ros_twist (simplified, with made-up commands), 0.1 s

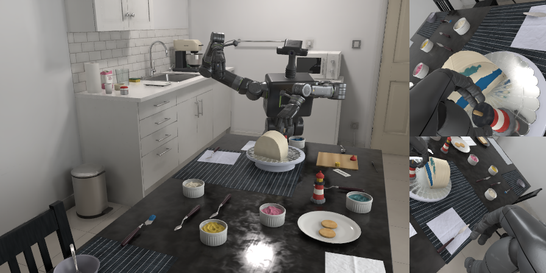R 333 -449 395, 0 0 -100, 100 1 0, 27, tips 15 26 125, 24 68 125, 6 68 125, -10 40 66, -21 39 59. L 622 -161 156, 0 0 -100, -62 79 0, 35, tips 14 -19 125, 24 -69 125, 6 -70 126, -10 -43 56, -22 -42 51. Base. Camera 2330 -579 664, -96 2 -29, 2 100 -2

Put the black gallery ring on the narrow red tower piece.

right_twist: {linear: {x: 0.000, y: 0.000, z: 0.000}, angular: {x: 0.00, y: 0.00, z: 0.00}}
right_gripper: {position: 0.027}
right_thumb: {thumb_x: 0.000, thumb_y: 0.000, thumb_z: 0.000}
right_index: {index_x: 0.000, index_y: 0.000, index_z: 0.000}
right_middle: {middle_x: 0.000, middle_y: 0.000, middle_z: 0.000}
right_ring: {ring_x: 0.000, ring_y: 0.000, ring_z: 0.000}
right_little: {little_x: 0.000, little_y: 0.000, little_z: 0.000}
left_twist: {linear: {x: 0.000, y: 0.000, z: 0.000}, angular: {x: 0.00, y: 0.00, z: 0.00}}
left_gripper: {position: 0.039}
left_thumb: {thumb_x: 0.002, thumb_y: 0.015, thumb_z: -0.001}
left_index: {index_x: 0.000, index_y: -0.022, index_z: 0.001}
left_middle: {middle_x: 0.000, middle_y: 0.000, middle_z: 0.000}
left_ring: {ring_x: 0.000, ring_y: 0.000, ring_z: 0.000}
left_little: {little_x: 0.000, little_y: 0.000, little_z: 0.000}
cmd_vel: {linear: {x: 0.000, y: 0.000}, angular: {z: 0.00}}
